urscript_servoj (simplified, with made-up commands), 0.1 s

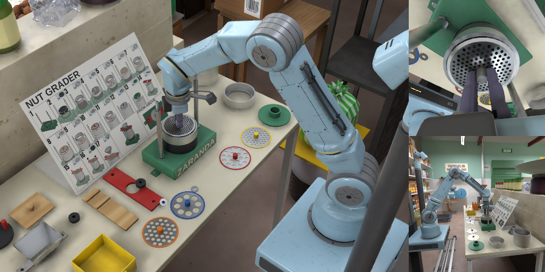R joints -20 29 -14 103 -6 58 -68, 550 84 127, 0 0 -100, 81 -58 0, 13. Torso joints 504. Base. Camera -158 844 1091, 45 -55 -70, -78 -63 0
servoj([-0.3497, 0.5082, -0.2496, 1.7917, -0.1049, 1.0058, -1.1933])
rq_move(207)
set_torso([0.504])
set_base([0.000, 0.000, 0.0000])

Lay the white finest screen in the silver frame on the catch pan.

servoj([-0.3468, 0.5135, -0.2469, 1.8006, -0.0979, 0.9886, -1.1912])
rq_move(255)
